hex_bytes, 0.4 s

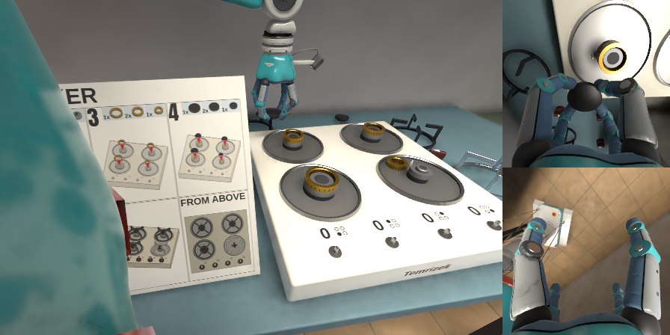R 407 -7 -234, 1 100 1, 15 1 -99, 126, tips 0 -73 123, 72 0 123, 0 72 123, -72 0 123. L 51 210 479, 0 100 -1, 80 -1 -60, 39, tips 0 23 122, 26 0 121, 0 -29 122, -26 0 121. Base. Head 52 38. Camera 341, 0 61 79, 100 0 0

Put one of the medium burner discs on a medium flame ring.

800800800800800800000800800800800800800800800800800800800812AA0826800800800CE7800800800800800800800800800800800800800800800800800
